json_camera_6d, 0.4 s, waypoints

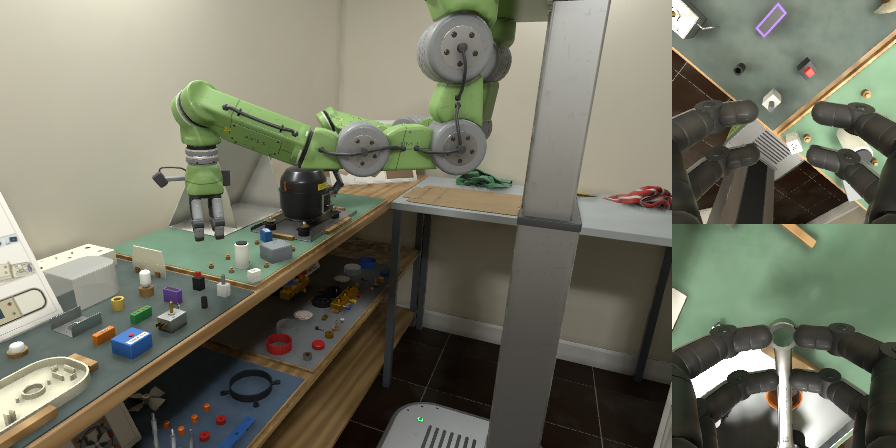R -40 -102 1601, -7 93 36, 98 0 19, 13, tips 19 -15 130, 18 14 130, -18 11 130, -18 -12 130. L -256 26 919, -2 95 32, -35 -31 89, 35, tips 18 26 131, 18 -25 131, -18 -26 131, -18 25 130. Base. Camera 1248, 2 -96 -29
{"right": {"position": [-0.040, -0.102, 1.601], "rotation": [-0.180, -0.366, 0.913, 0.981, -0.004, 0.192], "gripper": 0.013, "thumb": [0.019, -0.015, 0.130], "index": [0.018, 0.014, 0.130], "middle": [-0.018, 0.011, 0.130], "ring": [-0.018, -0.012, 0.130]}, "left": {"position": [-0.256, 0.026, 0.919], "rotation": [-0.937, 0.089, -0.337, -0.348, -0.307, 0.886], "gripper": 0.035, "thumb": [0.018, 0.026, 0.131], "index": [0.018, -0.025, 0.131], "middle": [-0.018, -0.026, 0.131], "ring": [-0.018, 0.025, 0.130]}, "base": [0.000, 0.000, 0.000]}

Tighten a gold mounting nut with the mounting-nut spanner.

{"right": {"position": [-0.037, -0.100, 1.596], "rotation": [-0.181, -0.365, 0.913, 0.981, -0.005, 0.193], "gripper": 0.000, "thumb": [0.019, -0.006, 0.124], "index": [0.018, -0.001, 0.121], "middle": [-0.018, -0.004, 0.121], "ring": [-0.018, 0.003, 0.121]}, "left": {"position": [-0.256, 0.026, 0.919], "rotation": [-0.937, 0.088, -0.337, -0.348, -0.307, 0.886], "gripper": 0.036, "thumb": [0.018, 0.026, 0.131], "index": [0.018, -0.025, 0.131], "middle": [-0.018, -0.026, 0.130], "ring": [-0.018, 0.025, 0.131]}, "base": [0.000, 0.000, 0.000]}
